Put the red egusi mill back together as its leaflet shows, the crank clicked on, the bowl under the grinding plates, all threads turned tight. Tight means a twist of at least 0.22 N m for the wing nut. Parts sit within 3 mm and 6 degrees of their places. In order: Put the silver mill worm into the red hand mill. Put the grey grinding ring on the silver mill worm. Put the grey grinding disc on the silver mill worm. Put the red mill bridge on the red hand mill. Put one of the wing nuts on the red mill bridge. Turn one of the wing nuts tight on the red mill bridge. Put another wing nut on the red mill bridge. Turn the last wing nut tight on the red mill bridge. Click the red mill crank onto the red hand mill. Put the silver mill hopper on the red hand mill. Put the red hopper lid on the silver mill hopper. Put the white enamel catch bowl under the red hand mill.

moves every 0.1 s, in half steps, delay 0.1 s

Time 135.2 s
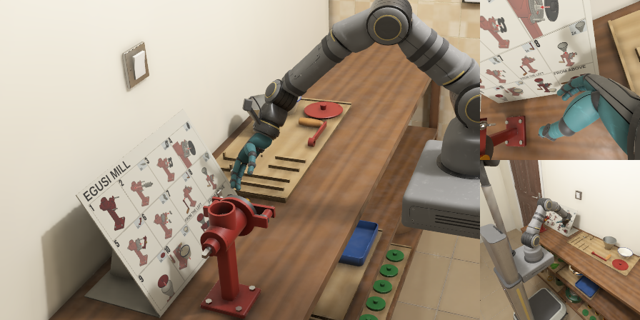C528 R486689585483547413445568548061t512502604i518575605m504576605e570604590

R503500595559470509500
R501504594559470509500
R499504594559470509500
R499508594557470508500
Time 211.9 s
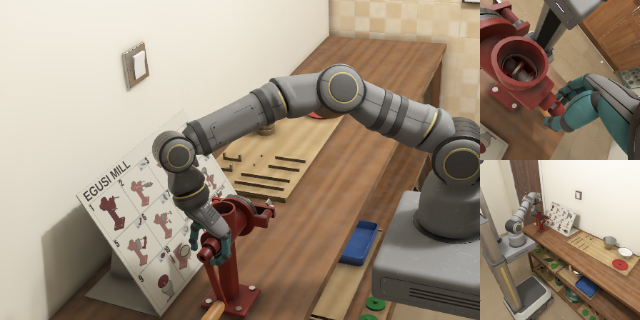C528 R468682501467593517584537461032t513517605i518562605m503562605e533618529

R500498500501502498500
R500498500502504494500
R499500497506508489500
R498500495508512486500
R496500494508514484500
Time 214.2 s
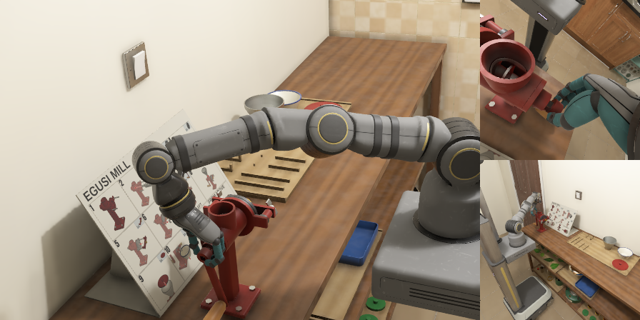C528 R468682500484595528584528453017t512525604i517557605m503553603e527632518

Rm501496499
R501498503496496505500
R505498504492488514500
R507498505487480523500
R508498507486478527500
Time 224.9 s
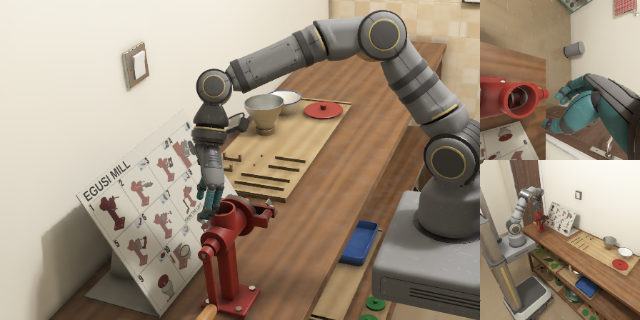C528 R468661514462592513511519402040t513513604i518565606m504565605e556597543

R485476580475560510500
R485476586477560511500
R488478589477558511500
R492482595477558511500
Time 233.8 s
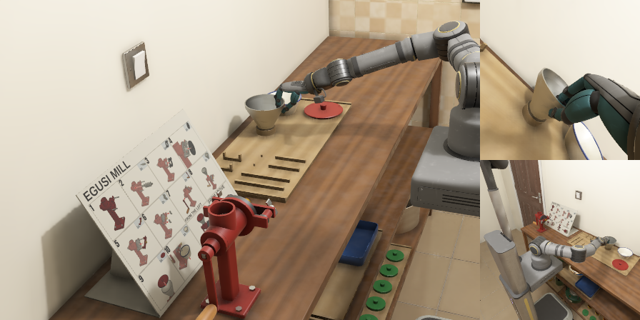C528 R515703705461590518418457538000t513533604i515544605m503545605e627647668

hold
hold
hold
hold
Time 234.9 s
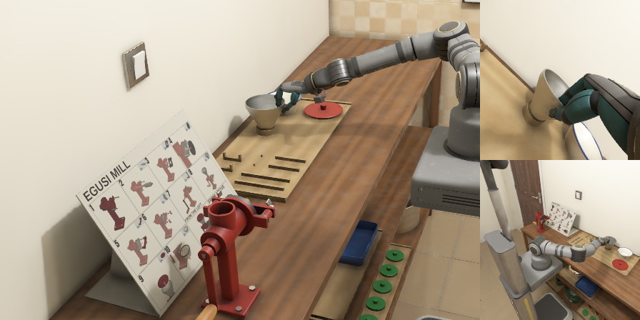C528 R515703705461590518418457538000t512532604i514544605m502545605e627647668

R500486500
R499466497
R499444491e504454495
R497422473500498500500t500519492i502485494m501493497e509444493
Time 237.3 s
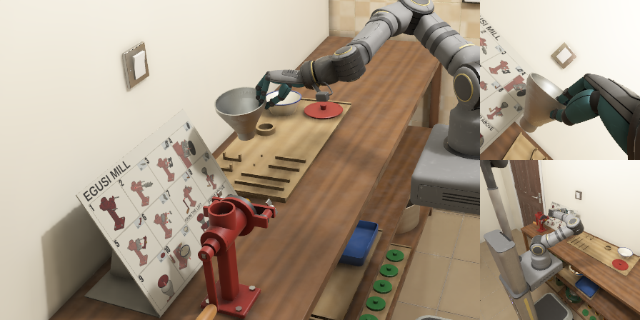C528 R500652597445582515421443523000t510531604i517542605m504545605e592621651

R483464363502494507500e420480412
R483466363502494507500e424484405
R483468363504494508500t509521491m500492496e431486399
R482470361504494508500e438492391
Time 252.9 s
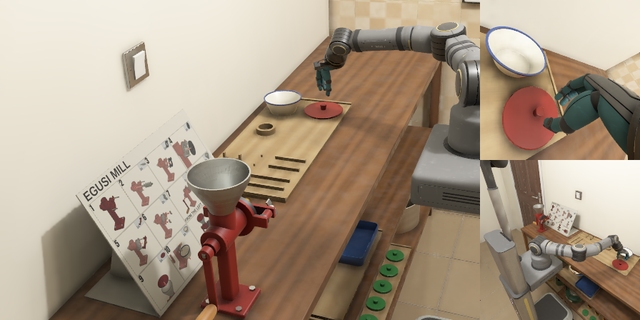C528 R551704737500600500473500596035t513516604i518563605m503563605e625648669

R495516502501502498500
R492530505
R492540505
R494546504
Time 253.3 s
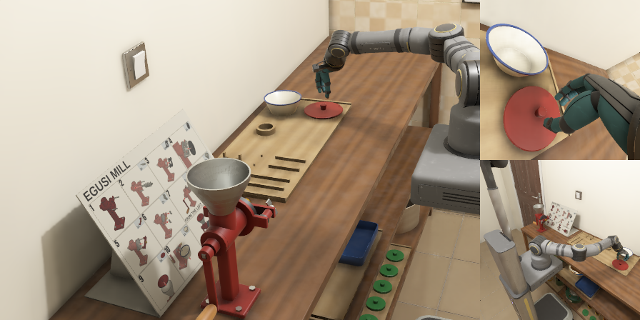C528 R550708738501600500473500596035t513516604i518563605m503563605e622650669

R497546503
R497540501
R497532501
R498520499
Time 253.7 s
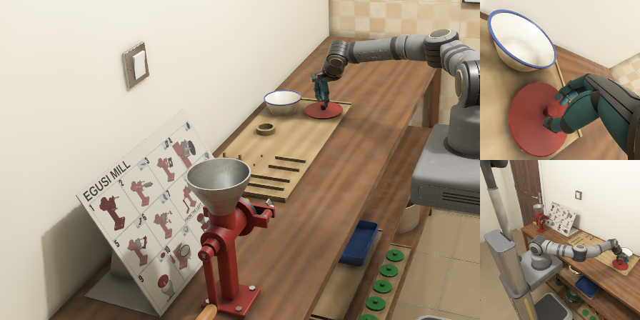C528 R549715738501600500474500596035t513516604i518563605m503563605e620653668

R500512500
hold
hold
hold
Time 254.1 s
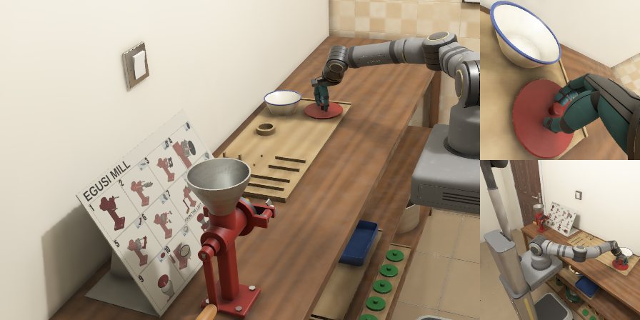C528 R549718738501600500473500596035t513516604i518563605m503563605e620654668

hold
Rt500505500i500496500m500495500
hold
Rm500495500
Rt500504500i500496500m500495500
Rt500504500m500495500
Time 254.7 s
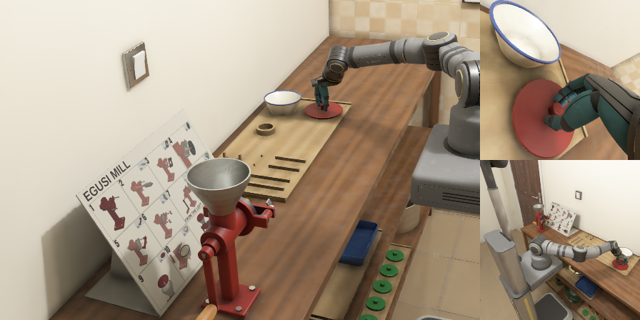C528 R549718738501600500473500596027t513520604i518560605m503558605e620654668

Rt500504500i500497500m500495500
Rt500504500i500497500m500495500
Rt500504500i500497500m500495500
Rt500504500i500497501m500495500
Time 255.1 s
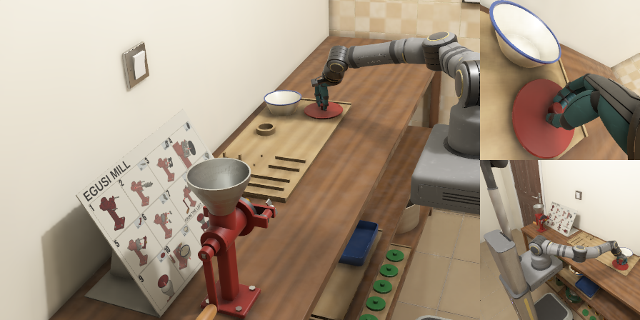C528 R549718738501600500473500596017t513524605i518555605m503552606e620654668

Rt500499500i500497501m500500499
Rt500499500i500496500
Ri500494500
Ri500493500
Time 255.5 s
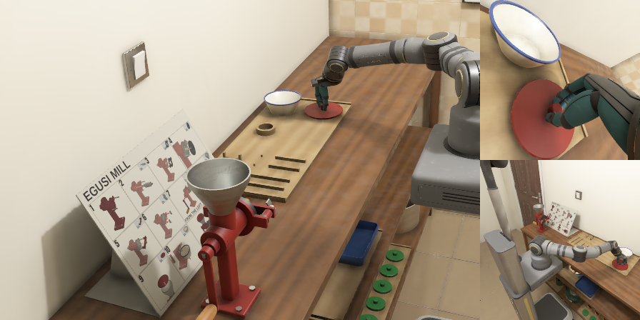C528 R549718738501600500473500596016t513524605i518552606m503552605e620654668

Rt500506499i500497499m500499500
Rt501513496i499495497m500497499
Rt501514496
Ri499494497m500497499
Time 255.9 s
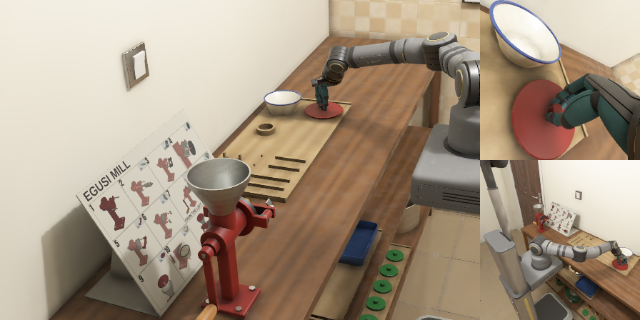C528 R549718738501600500473500596013t513526604i518550605m503551605e620654668

Rt501512497i500491497m500496499
hold
hold
Ri499492497
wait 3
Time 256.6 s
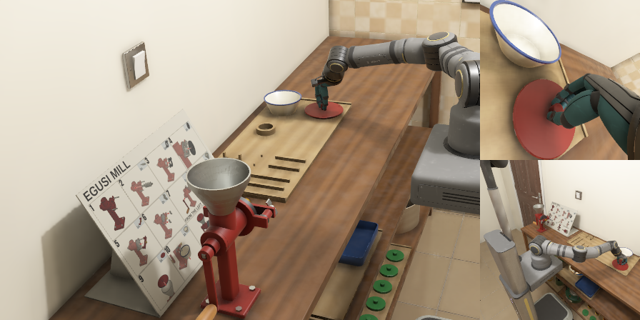C528 R549718738501600500473500596012t513527604i518550605m503551605e620654668

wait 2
R498496499
R498490499
R498476495500496500500t501512496i500493498m501495498
R499462485500492500500e525486503
R499450468500482500500
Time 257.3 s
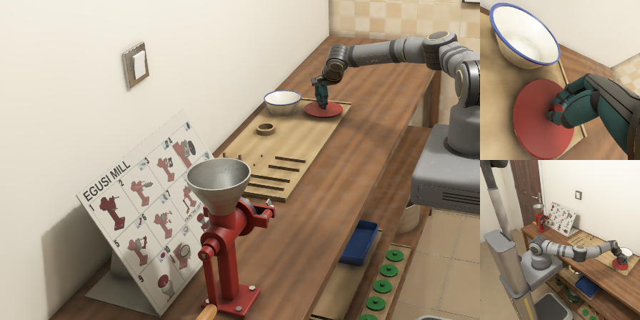C528 R549716738501600500473500596012t513527604i518550605m503551605e620653668

R500442444500470500500t501512496i499492497
R498438420500458500500t502514495i499491496m500494497
R496444396500450500500t502516494i499490496m500493497e577466493
R494450378500448500500t502517494i499490496e574470490
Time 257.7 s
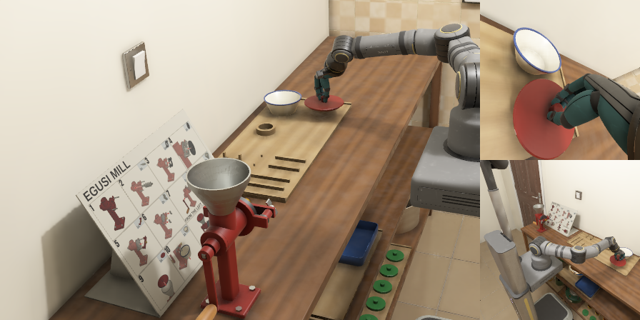C528 R549706728500600501455500589011t513527604i518550605m503551605e633646668

R490452368498450499500e565472486
R487452363498454499500e551472485
R484452360498460499500e538472484
R478448359498464499500e526470488
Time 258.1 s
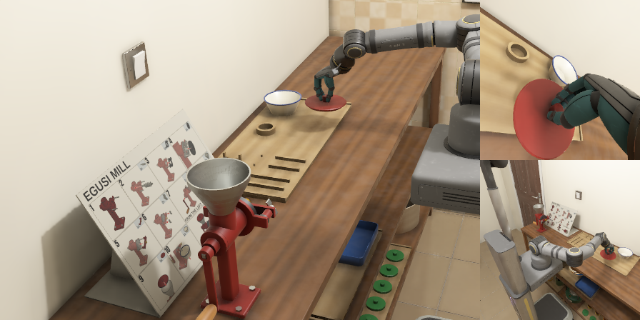C528 R547697705500600501431499572011t513527604i518550605m503551605e643641665

R474448358498466499500e512470492
R469448360498468499500e498470495
R465448361498472499500e484472498
R460448361498474499500e471472502
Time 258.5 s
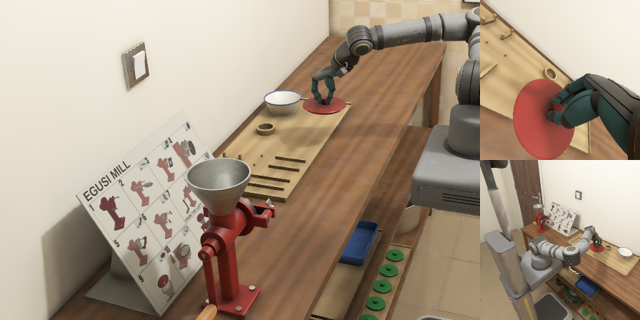C528 R543688681500600502418499557011t513527604i518550605m503551605e644636664

R458446360498474499500e459472502
R456446362498474499500e450470503
R458448362498474499500e442470502
R457446364498474499500e432468498
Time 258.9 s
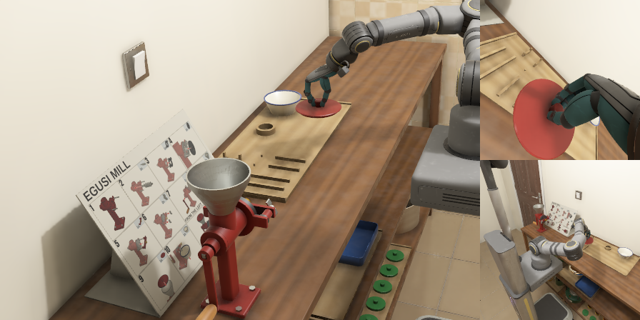C528 R536679656501600501410500544011t513527604i518550605m503551605e635630665

R457448364498476499500e425466495
R454446365500478500500e417466488
R454446365499478502500e411464481
R454446365497478501500e407464474
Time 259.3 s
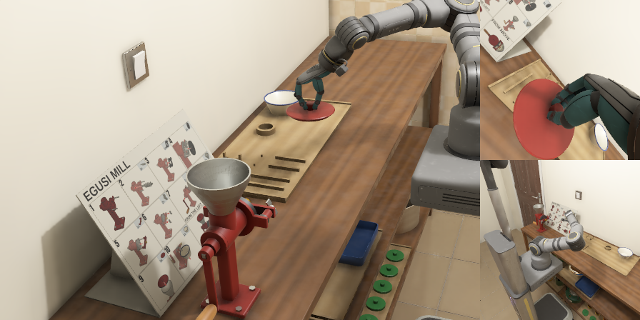C528 R528670632501600501405500530011t513527604i518550605m503551605e621624663

R456446366498478499500e406464465
R454446365498480499500m501493496e404464455
R452448367500480500500e403466444
R449448368499480502500e404468436
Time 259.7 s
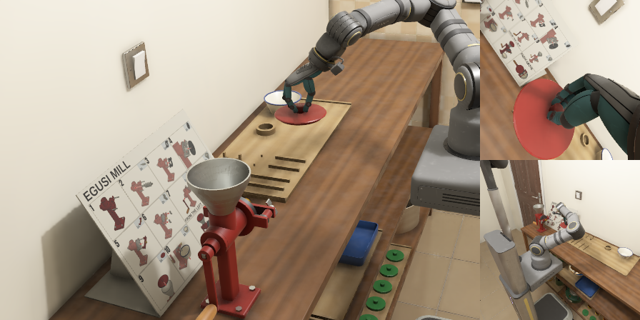C528 R521662611501600501402501519011t513527604i518550605m503551605e608619658

R446448371499482502500e408474427
R441446373499482502500e409480419
R436446375499482502500
R431446378499482502500
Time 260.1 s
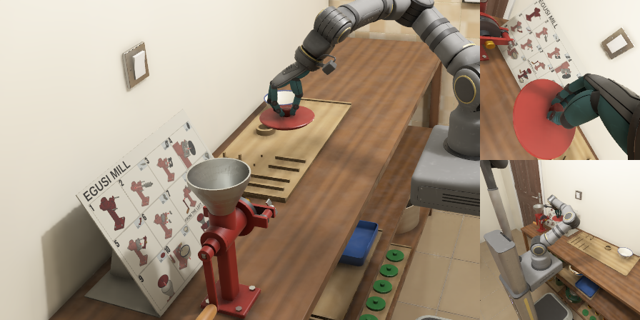C528 R512653588501600501400501508011t513527604i518550605m503551604e591614645

R425446380499482502500
R427450387499484502500
R433454400499486502500
R446464422499488502500
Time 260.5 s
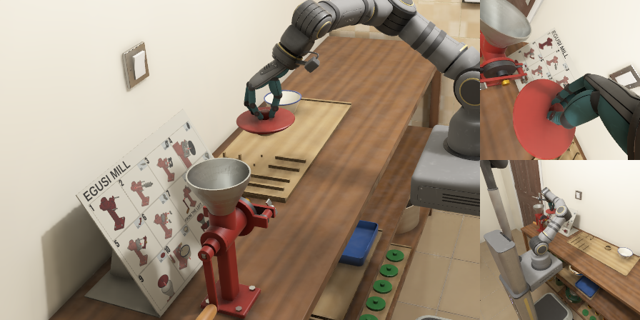C528 R499643566501600501400501497011t513527604i518550605m503551604e577613626

R458474446499492502500
R473484470499494502500
R487492489
hold
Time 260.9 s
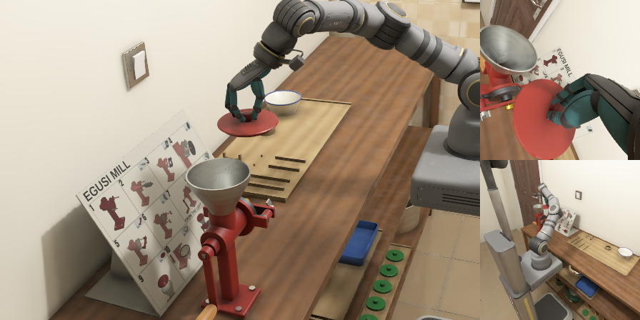C528 R491638554501600501400501491011t513527604i518550605m503551604e571615610

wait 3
R500498504
hold
hold
R500498504
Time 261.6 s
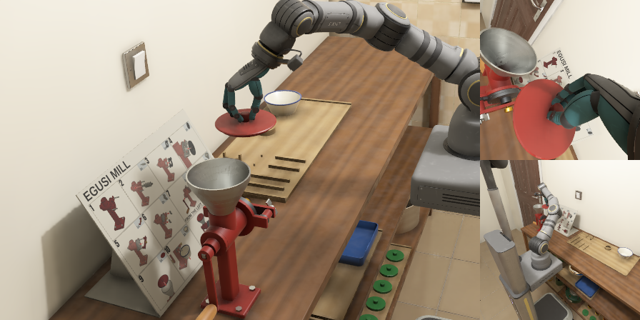C528 R491638554500600501400500491011t513527604i518550605m503551604e571615610

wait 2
B500504500
B500515500
B500531501
B499546501
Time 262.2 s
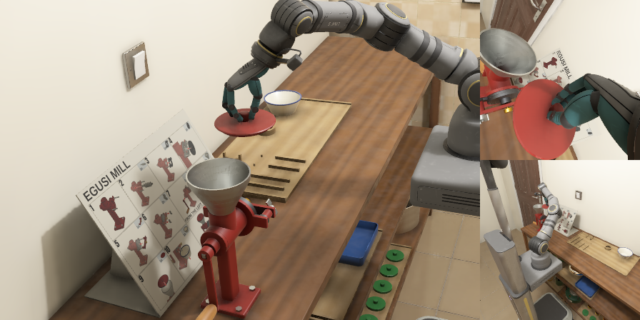C528 R490637553500600500400500491011t513527604i518550605m503551604e570615608

B499555502
B499559501
Rt500517494i499491497 B499556501
B499548501
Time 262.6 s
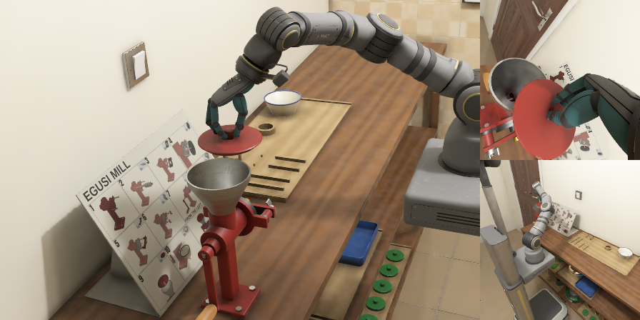C528 R480638530500600501400500490011t513527604i518550605m503551604e559615584

B500534501
B500517501
hold
hold
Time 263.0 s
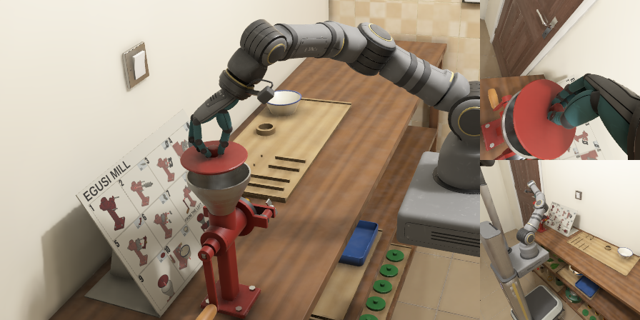C528 R476638518500600501401501490011t512527604i518550605m503551604e556615576

hold
hold
hold
hold
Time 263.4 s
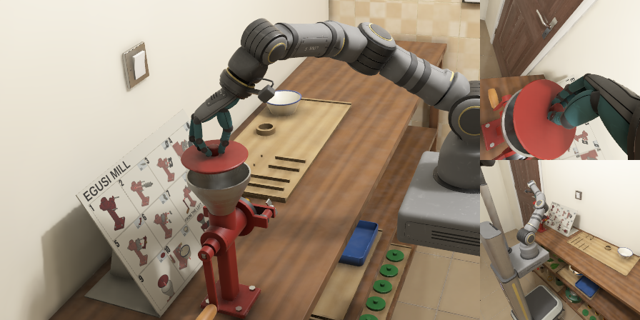C528 R476638519500600501401500490011t512527604i518550605m503551604e556615576

R504500501
R504502500
R505506498498500499500
R504510500
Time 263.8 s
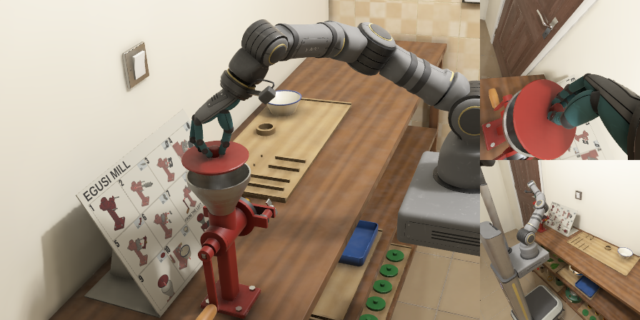C528 R476638519500600501401500490011t512527604i518550605m503551604e556615576

R504516500
R504520501
R504522501
R501522503
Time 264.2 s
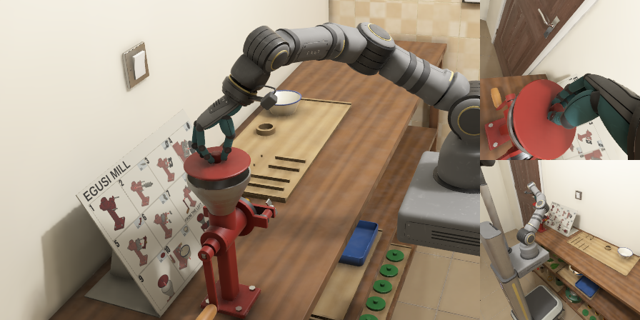C528 R477642518501600500401501490011t512527604i518550605m503551604e556616578

R501520503
R501518503
R501516503
R501510503
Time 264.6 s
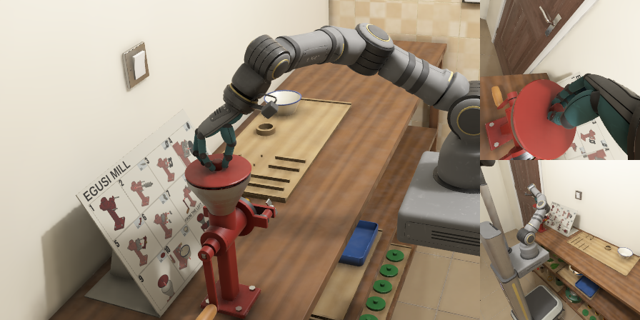C528 R477646518501600500400501490011t512527604i518550605m503551604e555617579

R501506503498500499500
hold
hold
Rt502513496i500493498m500494498
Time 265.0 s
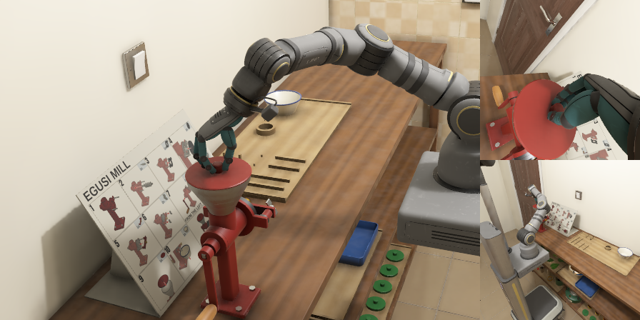C528 R477646518501600499401501490013t512526604i518550605m503552604e555617580

Rt500504499i500497499m500498499
Rt500499500i500501500m500501500
Rt500499500m500501500
Rt500498500i500502500m500502500
Rt500498500i500503500m500502500
Rt500494500i500508500m500506500
Rt500494500i500510500m500507501
Ri500507500
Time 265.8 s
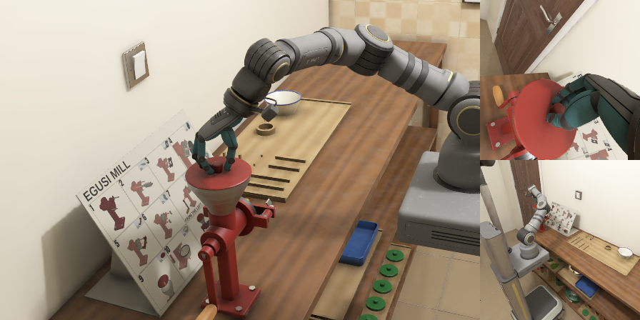C528 R477647518501600499401501490021t512522604i518556605m503556604e555617580

Ri500503500
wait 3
R499492502t501499500
R501484503499502502500
R503472510501504503500
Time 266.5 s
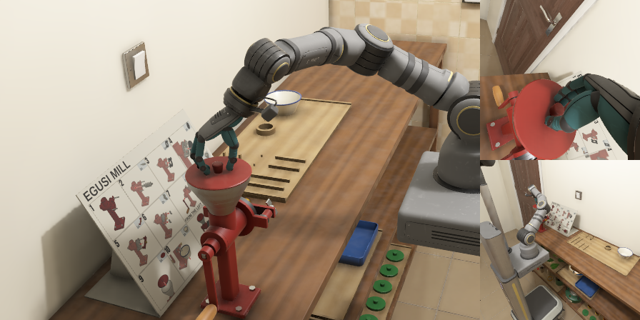C528 R477646518501600499400501490029t512519604i518561605m503561605e555617579

R506466519501508503500
R510468542502518505500
R514480565505528510500
R522502594506538513500
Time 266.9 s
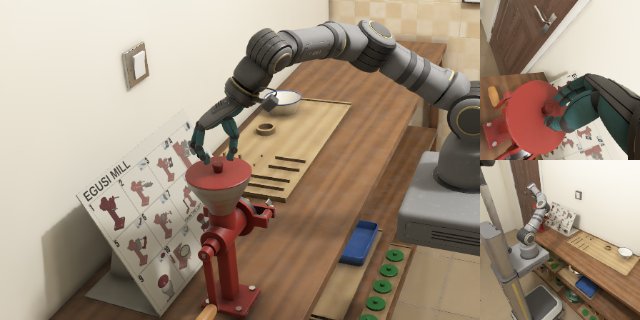C528 R478641521499600500400499495030t513518604i518561605m503561605e557615580

R527522615508544514500
R529538628506542513500e554478578
R528544635507538511500e557484577
R530548637505532510500e559492576
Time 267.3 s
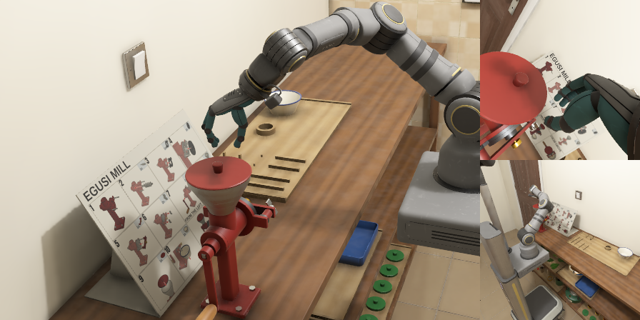C528 R482645542490599506403489522030t513518604i518561605m503561605e568609595

R531548638505530508500e564492569
R531548638504526506500e565498565
R531548638504524506500e564500558
R529548639502522505500e564506556
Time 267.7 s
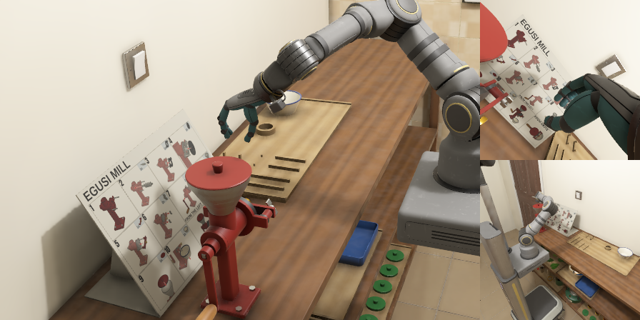C528 R487654566486599510409483538030t513518604i518561605m503561605e579608607

R529548639504520506500e564508552
R529548639504520506500e562512547
R530550637504520506500e560514540
R530550637502520505500e557518536
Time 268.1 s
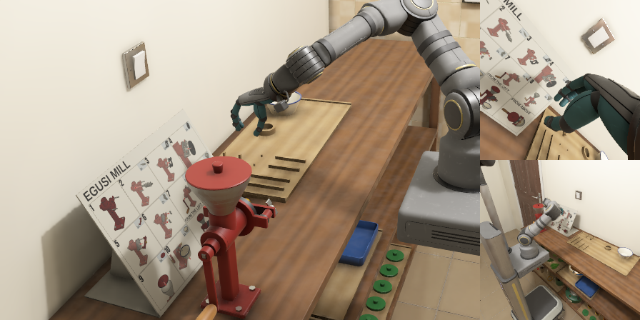C528 R492662591484598514415479549030t513518604i518561605m503561605e591610616

R530550637502520505500e554520533
R530548637502518505500e550522532
R530548637502518505500e547524528
R529548639502516505500e543528527
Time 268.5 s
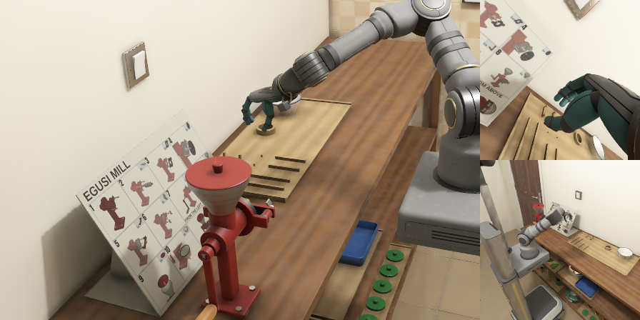C528 R497670612482597517421476557030t513518604i518561605m503561605e598612620

R529548639502516505500e540530526
R529548639504516506500e534534523
R530550637504516506500e529536524
R530550637503516503500e524540522
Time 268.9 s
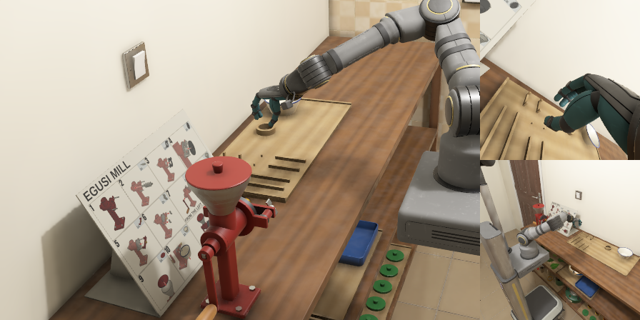C528 R502678637481596520428473564030t513518604i518561605m503561605e605618625

R530548637503514503500e519542522
R528548636502514505500e516546521
R528548636504514506500e509548521
R528550636502514505500e504550518
